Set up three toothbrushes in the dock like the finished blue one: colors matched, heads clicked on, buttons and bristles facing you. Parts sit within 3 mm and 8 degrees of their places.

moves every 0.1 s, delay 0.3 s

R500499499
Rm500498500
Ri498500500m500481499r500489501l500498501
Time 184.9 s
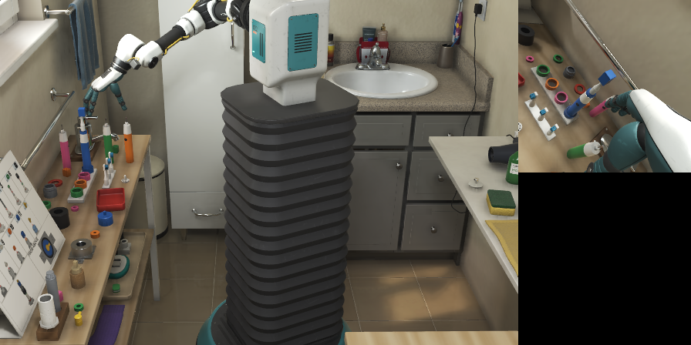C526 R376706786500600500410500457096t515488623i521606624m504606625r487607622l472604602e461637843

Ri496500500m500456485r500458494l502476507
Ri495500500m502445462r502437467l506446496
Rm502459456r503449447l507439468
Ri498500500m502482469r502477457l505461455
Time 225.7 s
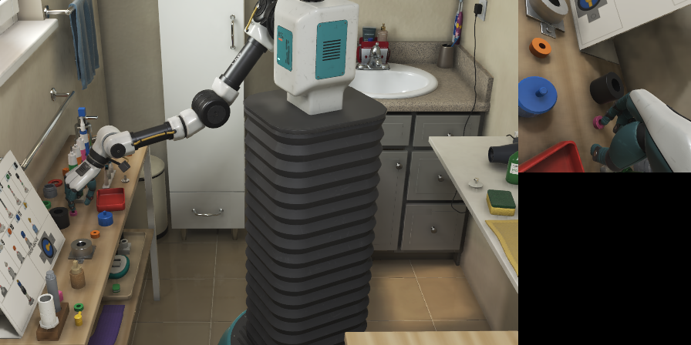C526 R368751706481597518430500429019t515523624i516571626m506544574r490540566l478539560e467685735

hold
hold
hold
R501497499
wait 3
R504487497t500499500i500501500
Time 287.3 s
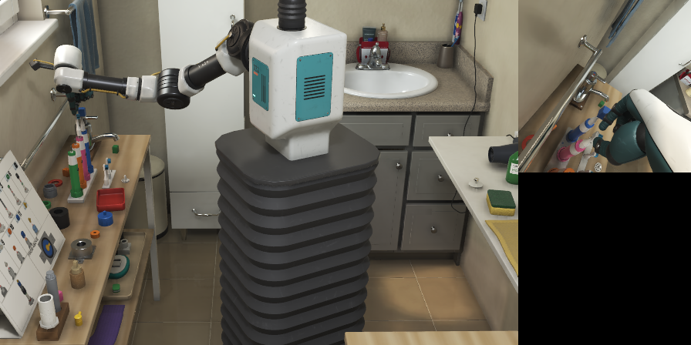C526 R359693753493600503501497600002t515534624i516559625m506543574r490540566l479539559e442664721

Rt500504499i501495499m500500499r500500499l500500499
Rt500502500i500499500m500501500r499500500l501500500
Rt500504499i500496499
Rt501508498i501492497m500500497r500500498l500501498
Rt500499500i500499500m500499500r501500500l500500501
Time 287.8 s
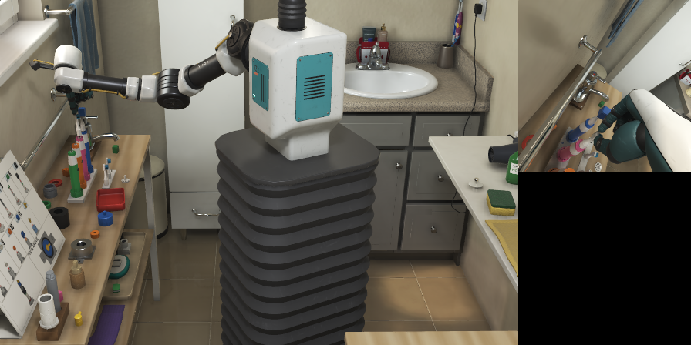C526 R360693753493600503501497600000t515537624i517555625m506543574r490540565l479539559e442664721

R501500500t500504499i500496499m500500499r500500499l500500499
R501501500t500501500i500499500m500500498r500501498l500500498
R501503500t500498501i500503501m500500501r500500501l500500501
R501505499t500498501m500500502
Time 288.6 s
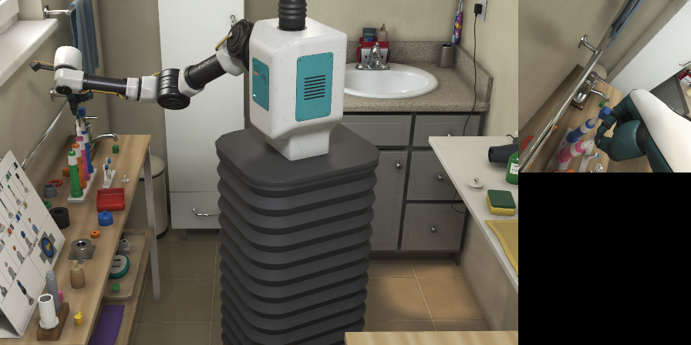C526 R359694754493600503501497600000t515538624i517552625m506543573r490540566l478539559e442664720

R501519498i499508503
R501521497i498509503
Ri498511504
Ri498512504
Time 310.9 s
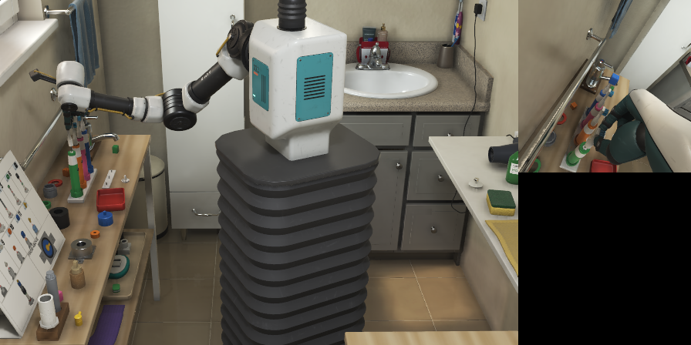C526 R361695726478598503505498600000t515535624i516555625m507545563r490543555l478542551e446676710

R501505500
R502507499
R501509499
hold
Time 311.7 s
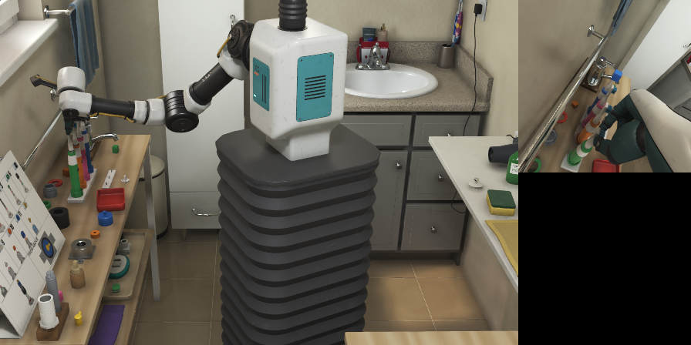C526 R361698726478597503504498600000t516535624i516555625m507545563r490543555l478542551e447677709

R501500499t500498500i500502500
R501499499t500496500i500504500
R501497499t500496500i500504500
R501494499t500497500i499503500
R501486498t499500500i499504500m500500503r500499502l500499501
R501480497t499500500i499504500m500499507r500498506l501498505
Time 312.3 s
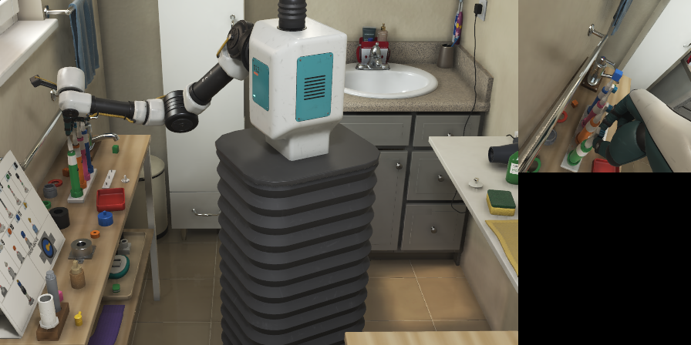C526 R361699726479598503504498600005t516532624i516558625m507545563r490543555l478542551e447677709

R501485497m500499504r500498504l500498504
Rm499499506r500499507l501498506
Rm499500505r500499505
Rm500500505r500499505l501500504
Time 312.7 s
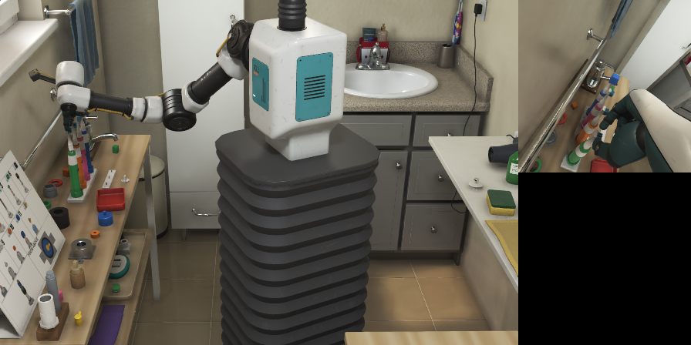C526 R361693726478598503504498600008t515530624i515563625m507544568r490541560l478540555e445676709

Rt500504501i500495500m500500503l500500502
hold
Rt500504500i501495500
Rt500503500i500497500
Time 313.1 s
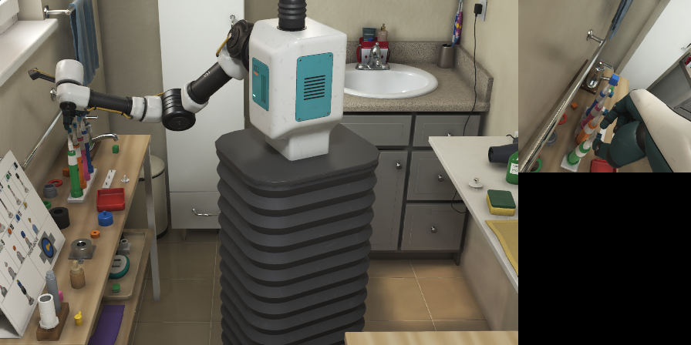C526 R361693726478598503504498600008t515531624i515563625m506544574r490540566l479539559e445676709

Rt501505499i501495499m500500499r500500499
Rt500503500i500497500m500500501r500501500
Rt500504499i501495499m500500499
Rt500499500i500501500m500500501r500500501
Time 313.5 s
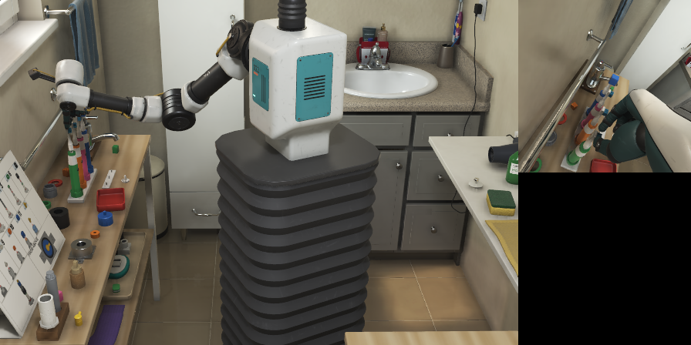C526 R361693726478598503504498600000t515536624i516557625m506543574r490540566l478539560e445676709

Rt499500500i500501500
R498499499t500499501
R496501499
R497503499
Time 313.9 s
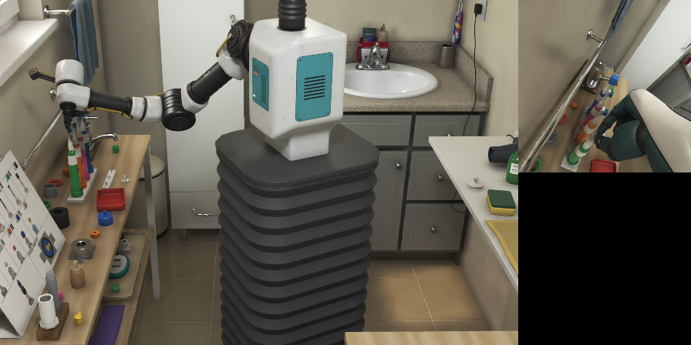C526 R361693726479598503504498600000t515538624i516555625m506543574r490540566l478539560e445676709

R500504499
R502507500
R502510500
R501513499t500501499i499502501
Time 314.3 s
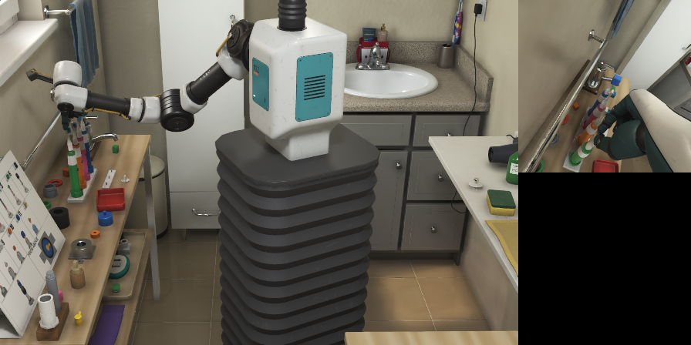C526 R360694726478597503505498600000t515537625i516555625m506543575r490540566l478539560e445676708

R500515498i499503502
R500518498t500502499i499504502
R501520498t500503499i499506502
R501520498t500504499
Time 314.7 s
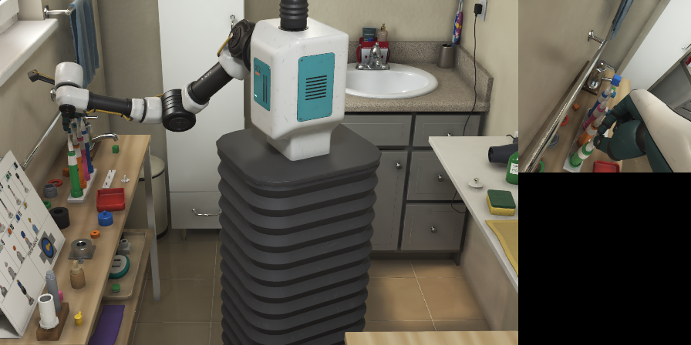C526 R360694726477597504505497600000t515536625i517553624m506543575r490540566l478539560e445676708

Rt500504499i498509503
Ri498510503
Rt500505499
R500514497t500498499i497518502
R500503496t500489499i497527501
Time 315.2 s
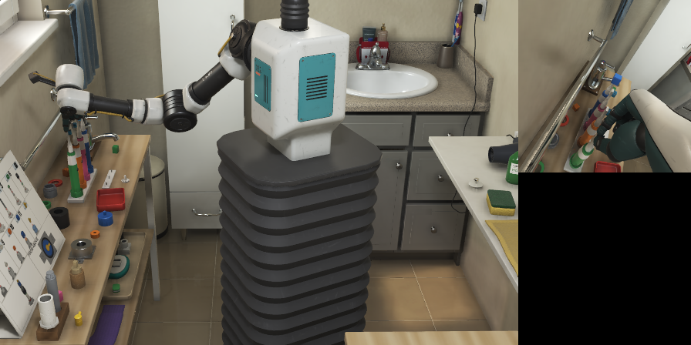C526 R360696726476597504505497600000t515536624i517552624m506543575r490540566l479539560e445676708

R501492493498499497500t500487500i497528501
R501487479499493496500i498522500
R502486464500486496500t500496501i500503500
R504491456500483495500i501491500
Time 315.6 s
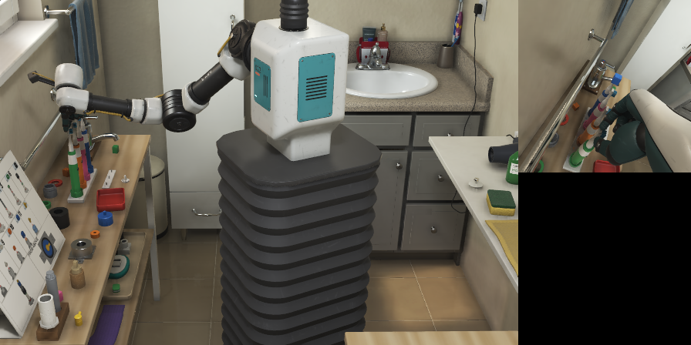C526 R360695726478598503504498600010t515531624i515569626m506544575r490540566l479539560e445676708

R504495456500483495500i501488500
R503497463500485495500t500501500i501491500
R502498473500489496500
R501499486500494498500
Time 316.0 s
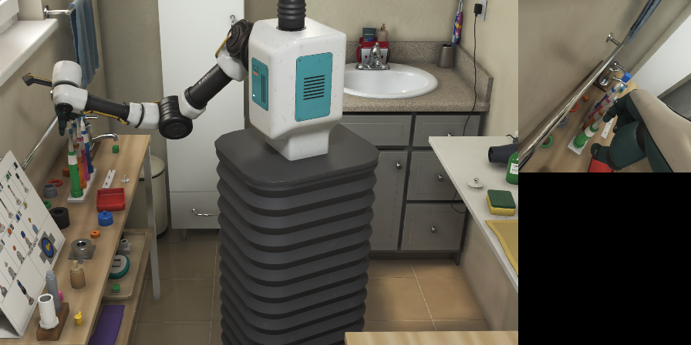C526 R361691708486599499481499598019t515525625i515573626m506543575r490540566l479539560e444679698

R501499495
hold
hold
hold
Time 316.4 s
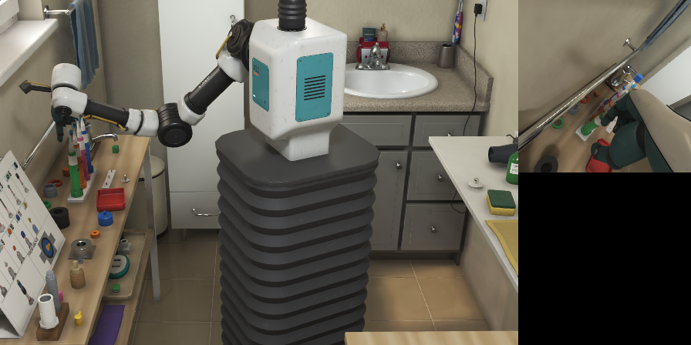C526 R361692701490599498471499596016t515525625i515569626m506543575r490540566l479539560e444681692

B500502505
B498505516
B496510532
B494516547
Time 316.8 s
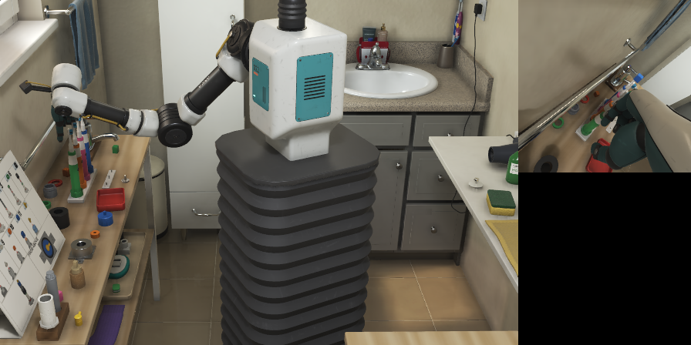C526 R361692701489599498471499596016t515525625i515569626m506543575r490540566l479539560e444681692

B493520559
B492522566
B491523570
B490523569
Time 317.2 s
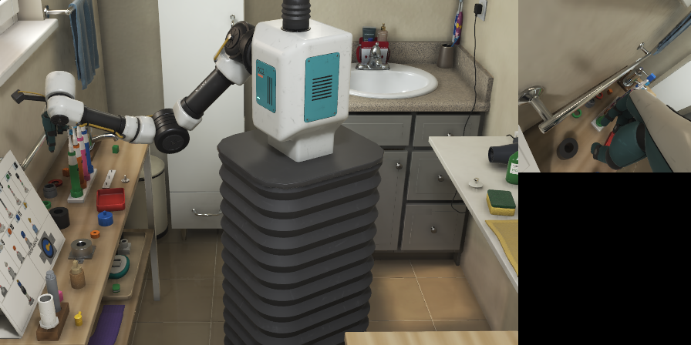C526 R359692675490599496459499591016t515525625i515569626m506543575r490540566l479539560e442681677

B491521565
B493518557
B495515545
B496510531
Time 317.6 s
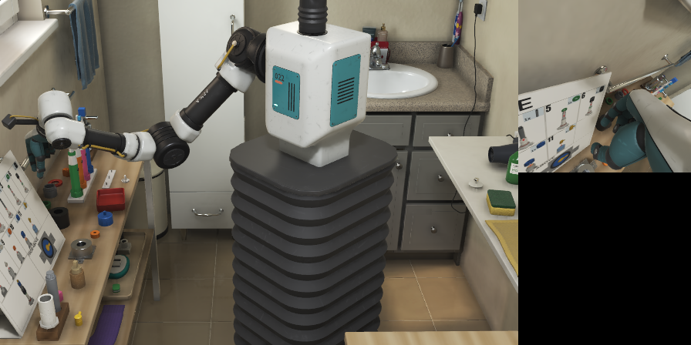C526 R362692639491599495443499582016t515525625i515569626m506543575r490540566l479539560e443681659

B498504515
hold
hold
hold
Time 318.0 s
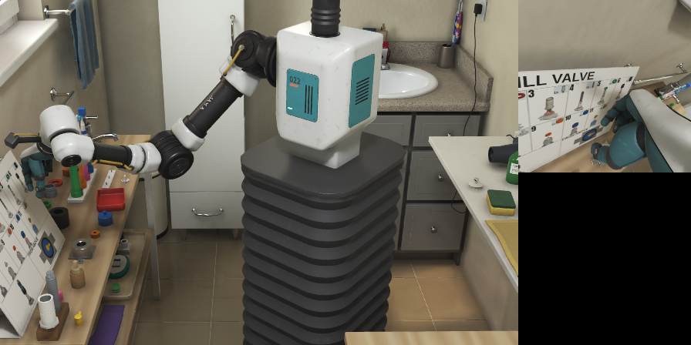C526 R368691615491599494433499574016t515525625i515569626m506543575r490540566l479539560e447681643

hold
hold
R505508495501498500500
R506521491501496499500
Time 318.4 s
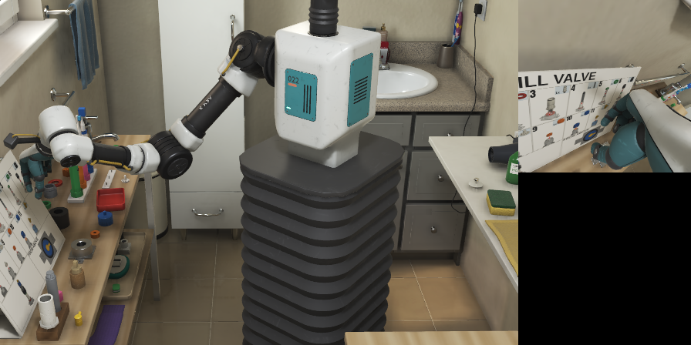C526 R367692617492599493433499575016t515525625i515569626m506543575r490540566l479539560e446681643

R508534486501493498500
R510540483501492498500
R512544481502491499500
R512543481502491499500
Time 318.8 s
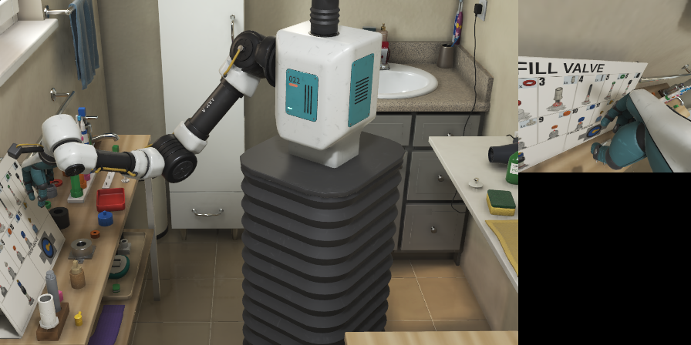C526 R370700613494600494429500570016t515525625i515569626m506543575r490540566l479539560e451684642

R512545481502491498500
R511544481502491499500
R511544481502491499500
R511542482502491499500
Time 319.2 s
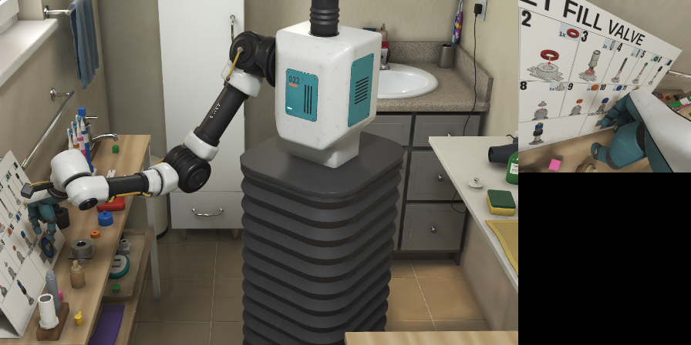C526 R374718605497600496421500562016t515525625i515569626m506543575r490540566l479539560e458688639

R510534485501492499500
R508526488501494499500
R505513493
hold
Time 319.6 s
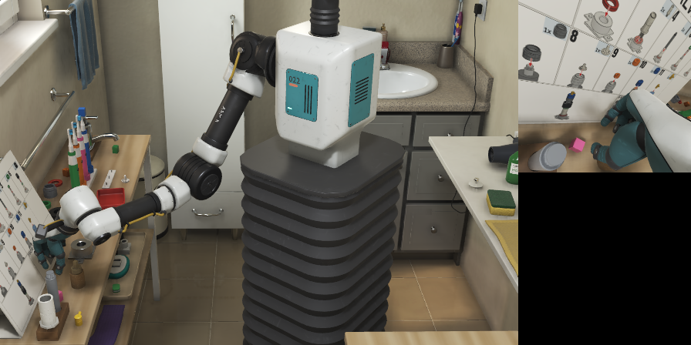C526 R378738597499600500413500550016t515525625i515569626m506543575r490540566l479539560e466691633

R501498500
hold
R501500501
R501509502
R500518502500501500500
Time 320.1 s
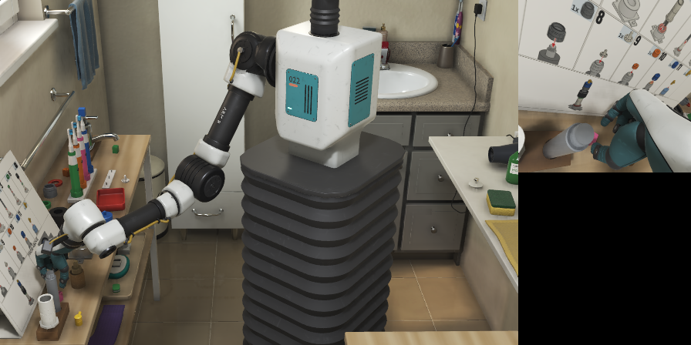C526 R379742595500600500412500547016t515525625i515569626m506543575r490540566l479539560e466691632

R500521501
R501518500
R502511500
hold
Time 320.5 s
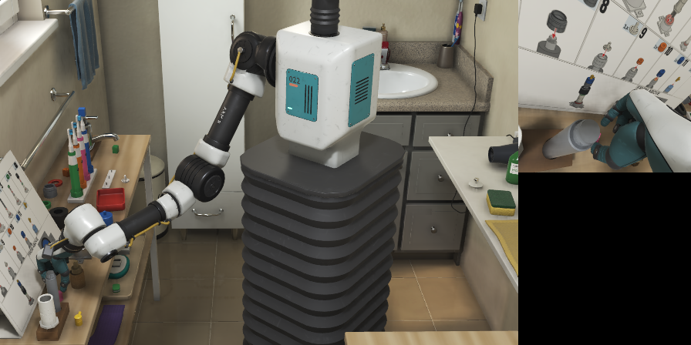C526 R379748596500600500412500548016t515525625i515569626m506543575r490540566l479539560e466690631

hold
hold
hold
hold
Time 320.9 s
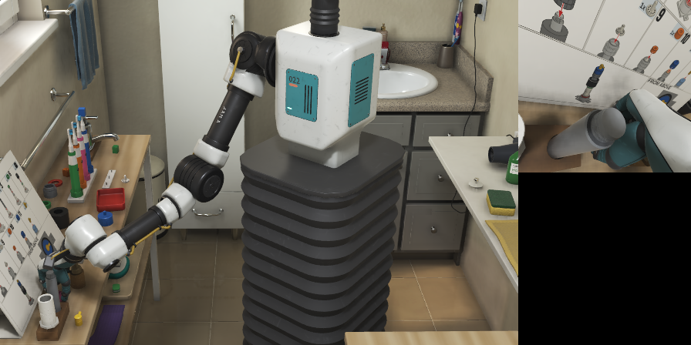C526 R379752596500600500412500548016t515525625i515569626m506543575r490540566l479539560e466690630

R501498501
R500498501
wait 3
Rt500505500i500494500
hold
Rt500505500i500494500
Rt500505500i500493500
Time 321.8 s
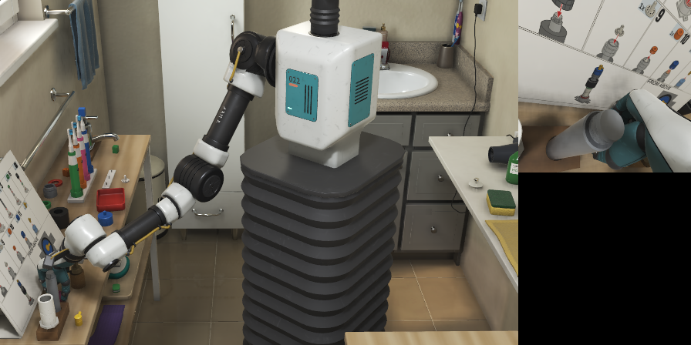C526 R379752596500600500412500548016t515525625i515569626m506543575r490540566l479539560e466690630

Rt500505500i501494500
Rt500501500i500496500
Rt501505498i501494498m500500499r500500499
Rt501509497i502490496m500500497r500500497l501501498
